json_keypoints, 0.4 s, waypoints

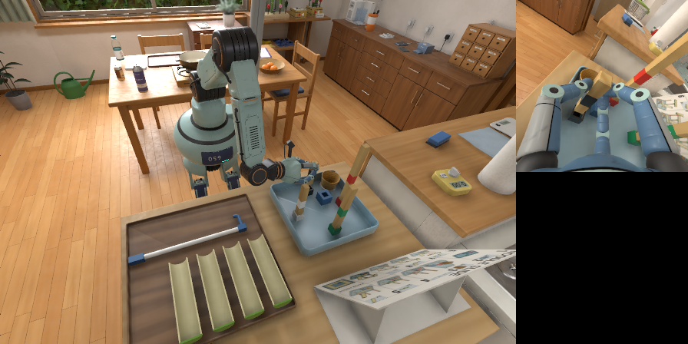R 400 276 146, -4 96 -29, 100 5 1, 13, tips 0 -23 146, 6 7 143, -8 7 143. Base. Camera 938 -187 773, -65 29 -70, 37 93 5
{"arm": {"points": [404.8, 161.5, 180.8, 383.5, 275.6, 146.2, 416.0, 277.1, 146.4], "thumb": [0.0, -22.7, 146.2], "index": [5.8, 7.3, 142.8], "middle": [-8.2, 7.0, 142.9]}, "base": [0.0, 0.0, 0.000]}

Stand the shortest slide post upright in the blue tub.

{"arm": {"points": [406.3, 161.0, 172.5, 392.0, 275.4, 137.6, 412.0, 276.2, 137.8], "thumb": [0.0, 2.6, 132.7], "index": [6.0, -10.8, 137.4], "middle": [-8.0, -8.7, 137.8]}, "base": [0.1, 0.0, 0.000]}
